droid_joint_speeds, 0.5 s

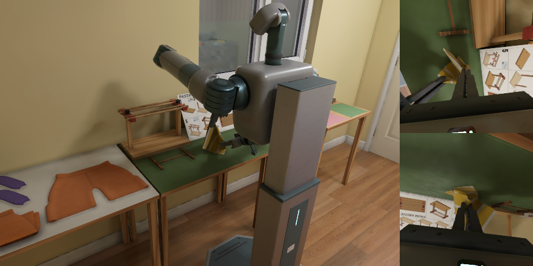R joints 33 35 -103 135 -35 -96 88, 423 -91 842, 85 14 -50, -16 99 -1, 8. L joints 101 2 -118 122 62 -74 37, 487 -51 951, 41 -1 -91, 91 -2 41, 3. Torso joints 775. Base. Camera -695 867 1622, 73 -52 -44, -57 -82 2

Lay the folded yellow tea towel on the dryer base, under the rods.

[0.00, 0.00, 0.00, 0.00, 0.00, 0.00, 0.00, 0.99, 0.00, 0.00, 0.00, 0.00, 0.00, 0.00, 0.00, 0.98, 0.000, 0.000, 0.000, 0.000]
